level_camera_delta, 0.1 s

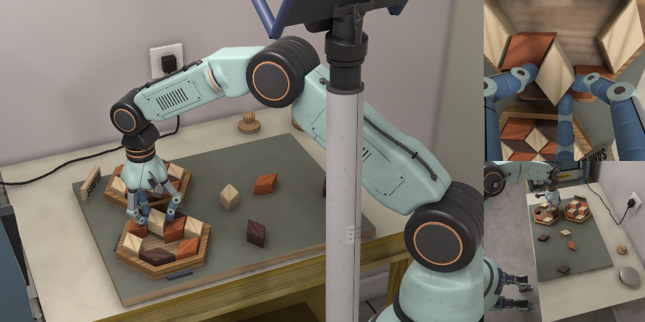R -204 1036 1351, 5 100 -2, -100 5 8, 32, tips 0 -40 147, 13 9 145, -13 9 145. Base. Camera 1111, -1 55 83, 100 1 0

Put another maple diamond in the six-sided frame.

R500500500500500500507t500494501i502501500m498501500 B500500500
